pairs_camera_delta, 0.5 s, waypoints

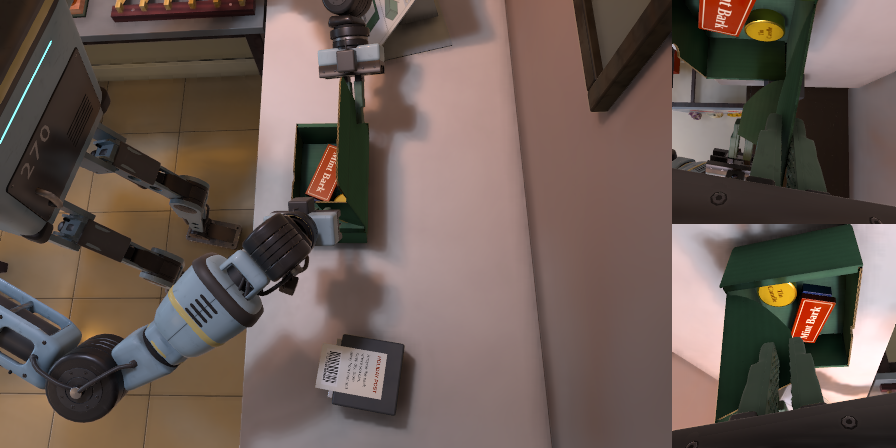R -26 -16 896, 26 -23 94, -96 1 27, 11. L 35 -194 945, 7 98 19, 96 -2 -28, 6. Base. Camera 1005, -9 -30 -95

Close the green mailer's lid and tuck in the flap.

R: position x=-15 y=+7 z=+28 rotation rx=-0.5 ry=+8.2 rz=-2.9 grip=-11 | L: position x=-30 y=+4 z=+20 rotation rx=-1.3 ry=+21.8 rz=-6.6 grip=-6
